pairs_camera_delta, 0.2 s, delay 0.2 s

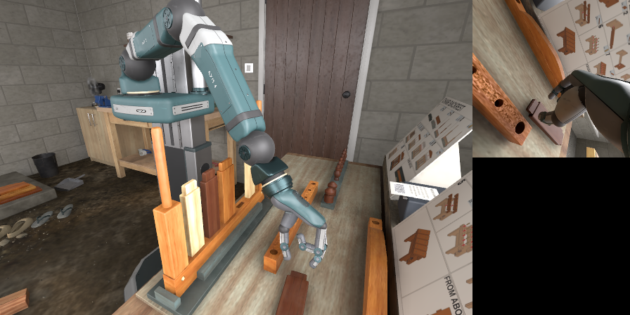R 129 201 462, -11 99 5, 91 12 -39, 21, tips 15 22 124, 15 72 125, 6 44 74. Base. Camera 1199, -2 -94 -34

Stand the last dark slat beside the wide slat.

position x=+1 y=+11 z=+5 rotation rx=-0.1 ry=+0.3 rz=-0.1 grip=+1 thumb thumb_x=+0 thumb_y=+0 thumb_z=+0 index index_x=+0 index_y=+0 index_z=+0 middle middle_x=+0 middle_y=+0 middle_z=+0 | base forward=+0 left=+0 turn_left=+0.0
